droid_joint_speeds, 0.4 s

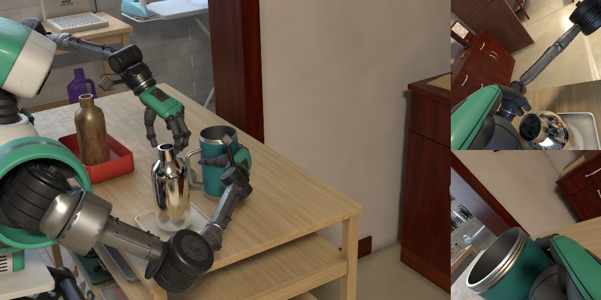R joints 59 22 -60 78 107 -20 25, 601 116 115, -16 97 -21, 99 16 1, 96, tips 16 -10 123, 22 106 124, 5 101 127, -12 101 122, -28 99 105. L joints 134 51 -107 123 106 -51 11, 417 36 227, -1 1 -100, -50 87 1, 54, tips 15 -12 124, 24 -81 125, 6 -81 125, -10 -40 66, -21 -39 59. Torso joints 207. Base. Camera -106 -1211 834, 43 79 -42, 86 -50 -6

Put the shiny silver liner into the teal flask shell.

[0.00, 0.00, 0.00, 0.00, 0.00, 0.00, 0.00, 0.13, -0.003, 0.000, 0.000, 0.000, 0.000, 0.000, 0.000, 0.000, 0.000, 0.003, 0.000, 0.000, 0.000, 0.000, 0.000, -0.04, 0.01, -0.03, 0.03, -0.08, 0.05, 0.03, 0.77, 0.002, -0.031, -0.004, -0.002, 0.019, -0.002, 0.000, 0.018, -0.004, 0.000, 0.000, -0.003, -0.001, -0.001, -0.003, 0.000, 0.000, 0.000, 0.000]
